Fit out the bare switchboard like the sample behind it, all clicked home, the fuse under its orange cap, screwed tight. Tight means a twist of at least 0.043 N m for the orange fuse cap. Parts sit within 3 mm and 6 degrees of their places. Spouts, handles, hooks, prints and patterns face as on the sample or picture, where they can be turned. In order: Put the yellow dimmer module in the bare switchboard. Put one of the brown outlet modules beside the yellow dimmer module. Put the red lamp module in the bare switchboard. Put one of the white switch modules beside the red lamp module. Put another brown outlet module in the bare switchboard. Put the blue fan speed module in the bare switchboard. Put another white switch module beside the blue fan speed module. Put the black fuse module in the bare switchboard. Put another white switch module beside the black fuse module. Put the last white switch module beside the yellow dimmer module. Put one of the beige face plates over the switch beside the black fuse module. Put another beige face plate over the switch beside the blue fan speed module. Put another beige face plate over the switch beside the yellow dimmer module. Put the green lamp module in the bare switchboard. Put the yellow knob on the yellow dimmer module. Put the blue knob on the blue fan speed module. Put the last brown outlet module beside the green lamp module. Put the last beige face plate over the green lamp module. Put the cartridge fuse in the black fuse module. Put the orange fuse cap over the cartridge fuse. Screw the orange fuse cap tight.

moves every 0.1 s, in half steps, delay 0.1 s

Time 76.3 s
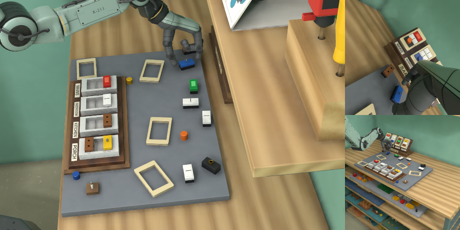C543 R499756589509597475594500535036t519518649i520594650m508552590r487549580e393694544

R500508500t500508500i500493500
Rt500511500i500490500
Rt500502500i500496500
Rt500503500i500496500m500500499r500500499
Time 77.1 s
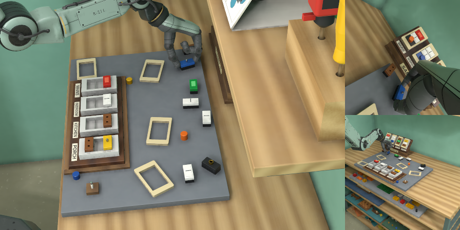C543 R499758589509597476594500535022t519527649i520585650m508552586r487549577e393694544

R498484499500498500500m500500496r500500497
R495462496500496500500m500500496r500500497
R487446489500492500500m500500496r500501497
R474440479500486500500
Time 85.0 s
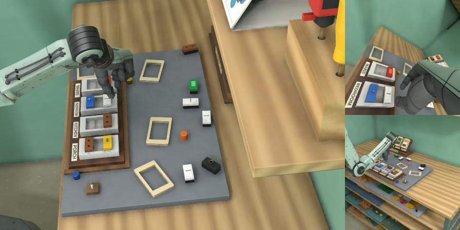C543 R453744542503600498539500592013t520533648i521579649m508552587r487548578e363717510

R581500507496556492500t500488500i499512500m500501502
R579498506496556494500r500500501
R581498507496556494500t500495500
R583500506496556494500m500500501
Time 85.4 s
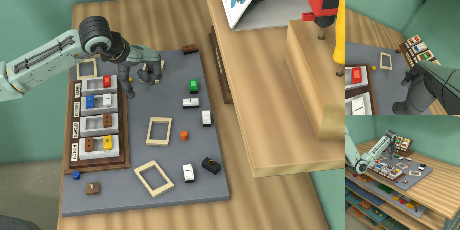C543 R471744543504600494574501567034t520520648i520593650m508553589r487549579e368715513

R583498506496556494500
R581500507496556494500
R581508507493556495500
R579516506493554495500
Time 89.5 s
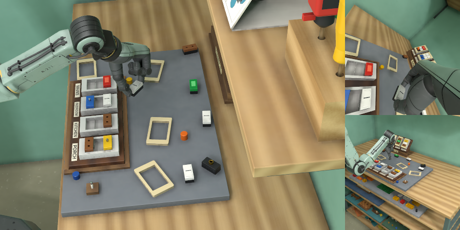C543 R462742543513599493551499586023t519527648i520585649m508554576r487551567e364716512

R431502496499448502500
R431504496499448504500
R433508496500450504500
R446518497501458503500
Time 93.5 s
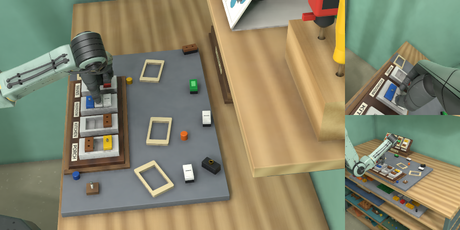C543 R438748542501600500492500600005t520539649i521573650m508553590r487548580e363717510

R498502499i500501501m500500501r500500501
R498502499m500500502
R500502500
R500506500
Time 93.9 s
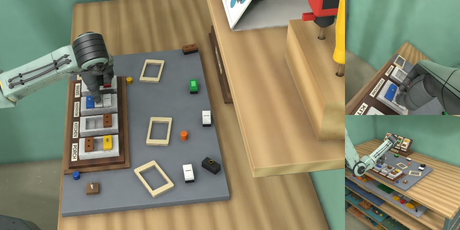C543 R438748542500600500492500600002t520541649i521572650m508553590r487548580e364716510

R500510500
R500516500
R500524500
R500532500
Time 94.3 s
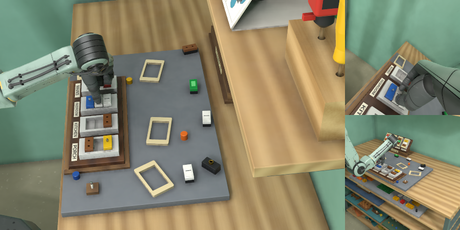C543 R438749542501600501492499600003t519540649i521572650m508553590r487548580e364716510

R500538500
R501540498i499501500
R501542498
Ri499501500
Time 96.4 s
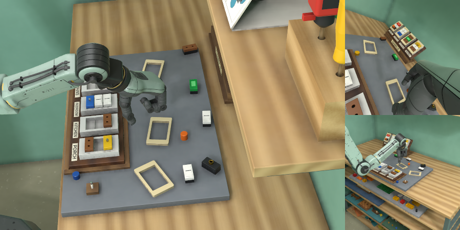C543 R473744515499600501587500550036t520518649i520593650m508553590r487548580e369714505

R558500460499552497500
R558500458498554499500
R558498458498554499500
R558498458497552497500
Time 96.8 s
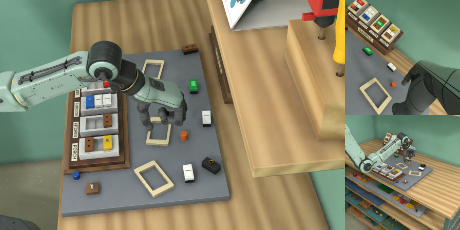C543 R486744505499600501599501512036t520518649i520593650m508553590r487548580e375712505

R557500457496554499500
R558500458498554499500
R558500458499554497500
R558508458498552499500
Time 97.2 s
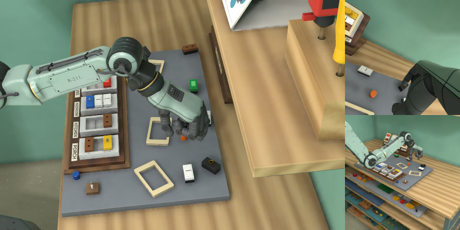C543 R499744495499600501596501471036t520518649i520593650m508553590r487548580e385707505

R555518461498550499500
R545530470496542499500
R531536480496530499500
R517524489498516499500
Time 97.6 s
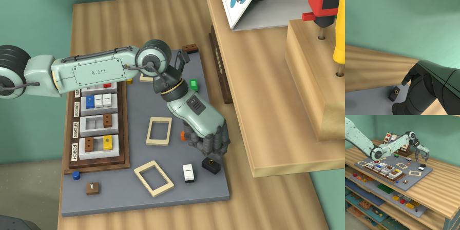C543 R510748486499600501579501439036t520518649i520593650m508553590r487548580e398698506

R505508498
hold
hold
R500508500
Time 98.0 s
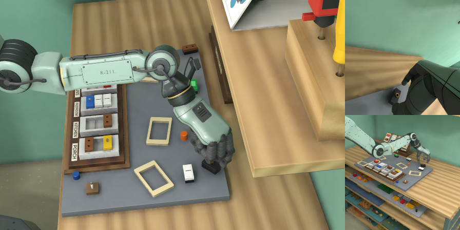C543 R512751485500600500574500433036t520518649i520593650m508553590r487548580e401695506

R500518500
R500522500
R498522499
R500518500
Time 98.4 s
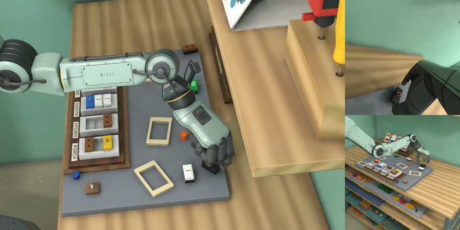C543 R512755485500600500574500433036t520518649i520593650m508553590r487548580e401695506

R499516502t500503500i500498500
R499510502t500506500i500495500
R500508500t500510500i500492500
Rt500511500i500490500
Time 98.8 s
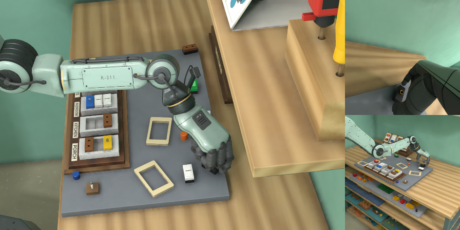C543 R512758485500600500574500433032t520521649i520592650m508553590r487548580e401695506

Rt500501500i500498500m500500499r500500499
Rt500504499i500494499m500500498r500500498
Rt501509498i502490498m500499496r500500496
Rt501512498i502489498m500500496
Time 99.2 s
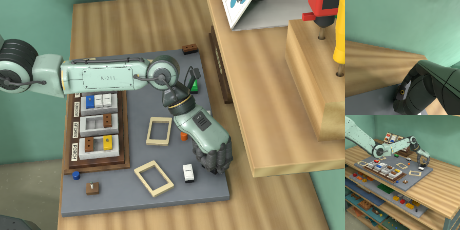C543 R512759485500600500574500433024t520526648i520586650m508553588r487548579e401695506

Rt501513498i502488498m500500496r500500496
R498494499m500500496r500500497
R497474503500498500500i501487498m500500496r500500497
R493452508500492500500m500500496r500500497
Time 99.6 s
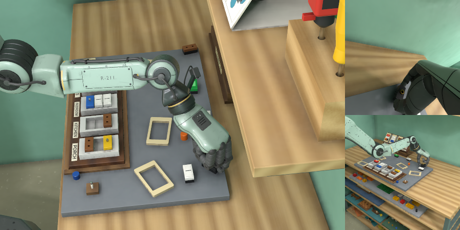C543 R512757485500600500574500433022t520528649i520585650m508552583r487548574e401695506

R480440518500482500500
R468440529500472500500m500500496r500501497
R456450537500464500500
R445472550502456501500m500501497r500501497
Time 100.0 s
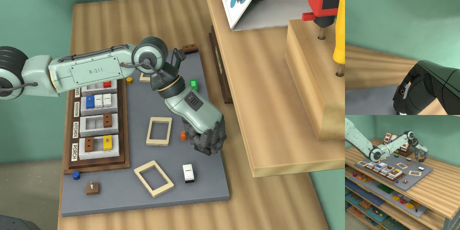C543 R507745490501600499584499446022t520528649i520585650m508553579r487549571e395700506

R438490558501448503500
R435498561499444502500m500501498r500501498
R433502560502444501500
R433502560502446501500
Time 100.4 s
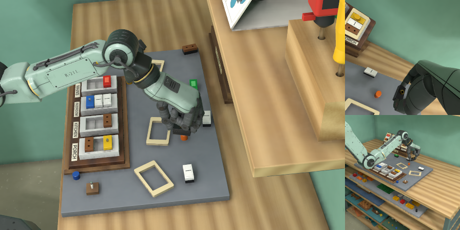C543 R493742503501600499598499483023t520528649i520585650m508554576r487550568e382709507

R433502560501444503500r500502499
R435502561501444503500
R435502561501444503500
R435502561501444503500
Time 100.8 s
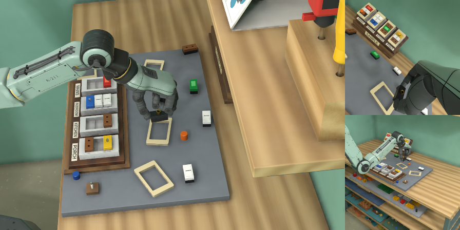C543 R479742516501600499597499524023t520528649i520585650m508554575r487552567e370714508

R435502561504444501500
R435502561504444501500
R435500561501444503500
R434502563501444503500
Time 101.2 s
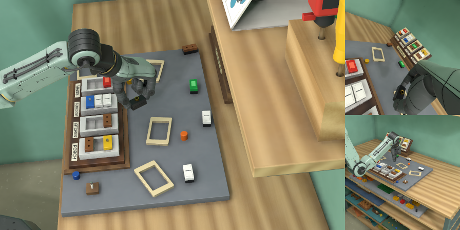C543 R464742530501600499578499562023t520528649i520585650m508554575r487552567e364716508

R434502563501446503500
R432502562501446503500
R433500560501444503500
R435500561501444503500
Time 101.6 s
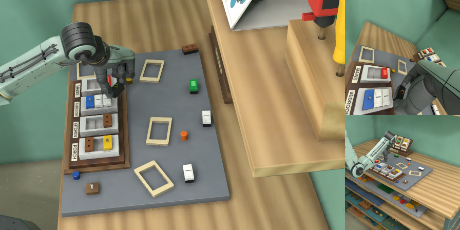C543 R450742543501600499546500589023t520528649i520585650m508554575r487552567e360717510

R435502561501444503500
R435506561501444503500
R440510557501450503500
R454520543501462503500
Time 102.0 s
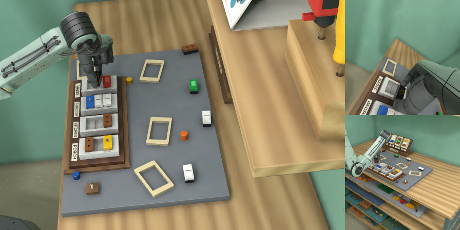C543 R435743557501600500506500600023t520528649i520585650m508554575r487552567e360718513

R471524526501476503500
R489516511501490503500
hold
R500500500
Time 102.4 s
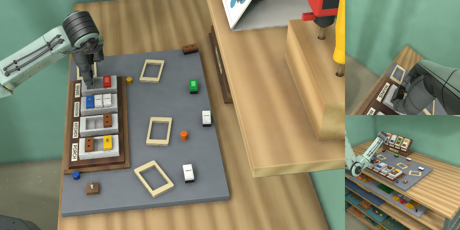C543 R430747561500600500491500600023t520528649i520585650m508554575r487552567e359718515

hold
R500500500
R502502501501498498500
R503506499
R501512498501500498500
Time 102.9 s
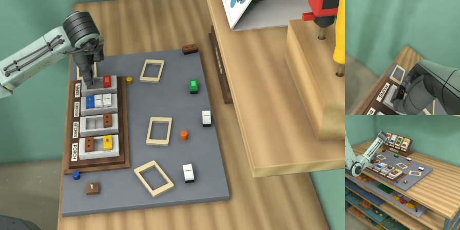C543 R430747562501600500490500600023t520528649i520585650m508554575r487552567e359718515

R500516500
R498518499
R500516500
R500510500
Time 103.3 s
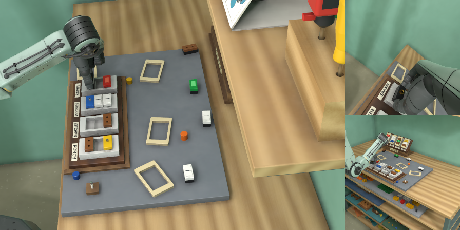C543 R430750561501600501490500600023t520528649i520585650m508554575r487552567e358718514

R500506500
hold
hold
Rt500510498i501489498
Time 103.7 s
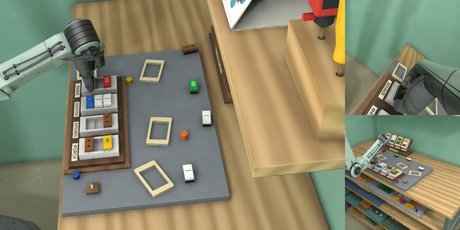C543 R431752561501600501490499600023t520527649i519585650m508554575r487552567e357718514

Rt500504499i500496499
Rt500499500i500501500
hold
Rt500499500i500501500
hold
Rt500498500i500502500
Rt500495500i500504500
Rt500496500
Rt500498500i500502500m500499506r500498505
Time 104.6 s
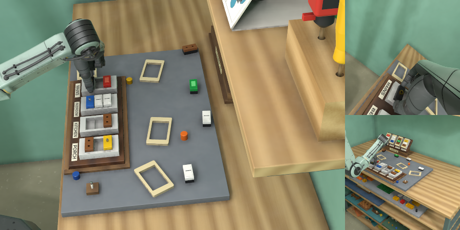C543 R431752561501600501490500600028t519524649i519589650m508554575r487552567e357718514

Rm500498509r500498506
R500492500i500499500m500498509r500499506
R500482500t500502500i500498500m500500509r500498509
R499478502t500505500i500495500
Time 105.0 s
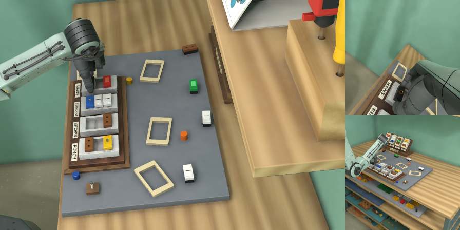C543 R431751561501600501490500600030t519522649i519591650m508552584r487550573e357718514

R499482504t500508500i501492500
R499492502499500502500t500510500i501490500
Rt500511500i501489500
Rt500510500i501492500
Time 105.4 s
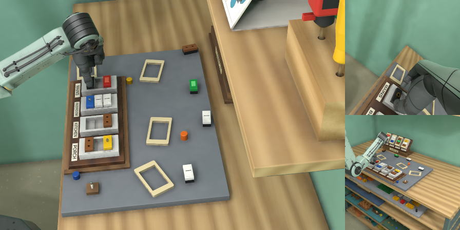C543 R430747562501600500490500600019t519529649i520583650m508552589r487548580e358718515

Rt500503500i501494500
R500502500499500502500t500503500i500495500
Rt500500499i500497499
Rt500506498i500494498m500500499r500500498
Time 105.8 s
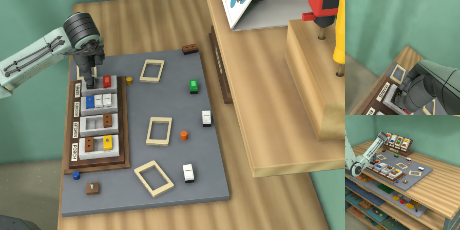C543 R430748562500600500490500600007t520537649i521574650m508552589r487548580e359718515

Rt500501500i500499500m499500500r499500500
R500502500i500499500r499500500
Rt500503499i500496499m500500498r500500499
R502504501t501510497i502489496m500500496r501500496
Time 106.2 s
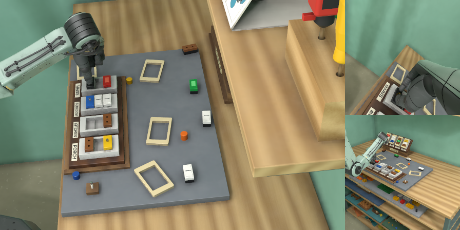C543 R430748562500600500490500600003t520539648i521571650m508552589r486548579e359718515

R502508501t500500501i500502501m500500501r501500501
R502512501t500500501i500502501m500500502r500500501
R500518500t500502500i500499500m500500499r500501499
R498526499t500501499i500499499m500500496r500500496
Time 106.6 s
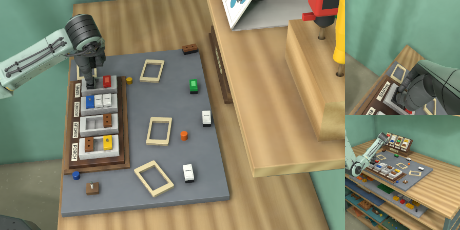C543 R431749562500600500490500600000t520543648i522567649m508552589r487548579e359718515

R498532499i500499500
R500536500t500501500m500500496r500500497
R498538499m500500496r500500497
R498540499r500501497
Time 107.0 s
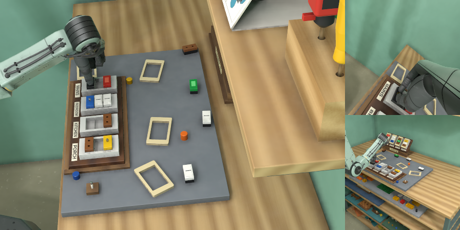C543 R431749562501600501490499600000t520543647i522566648m508552584r487549575e359718515

Rt500502500
hold
hold
R503512497t500501500
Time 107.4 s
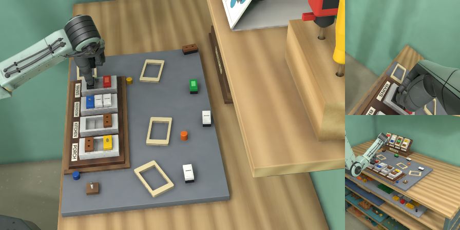C543 R431749562501600500490500600000t520543647i522566648m508553581r487549572e359718515

R511486493500500500500t500501500
R546472481500502494500t500499500
R577468465502504488500t500498500i500501499m500500501r500500501
R593480458503504486500t500492501i499508501m500500503r500499504
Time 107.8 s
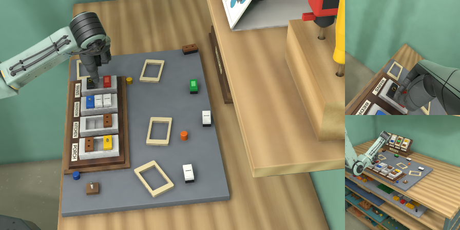C543 R438746559503600500491500600000t520544647i522566649m508553581r487549572e362717515

R597494457501504485500t500488501i498513501m500499504r500499506
R600500461499504487500t500486501i498516501m500499504r500499506
R598500460499504485500t500486501i498515501m500499504
R599500458500504483500t500487500i499513500m500500503r500500502
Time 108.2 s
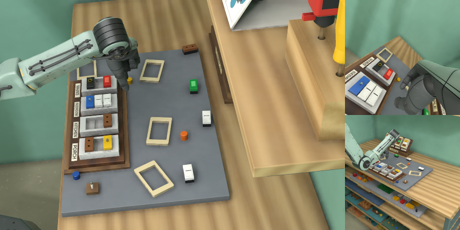C543 R460744550513599501494500600016t520531648i521580650m508552586r487548578e375712513

R597500457499504485500t500489500i499511500m500501503
R599500458501506485500
R600500461502506484500
R598500460500504483500
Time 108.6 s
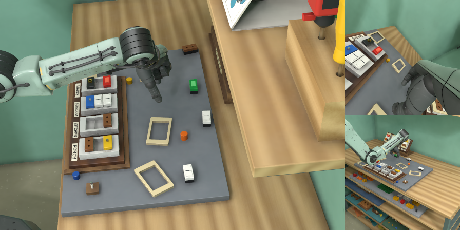C543 R482744540523597501498499600035t519519648i519593650m508552589r487548579e389705509

R596500459499504485500
R591510463499504485500
R583520467499504485500
R560532476500504489500
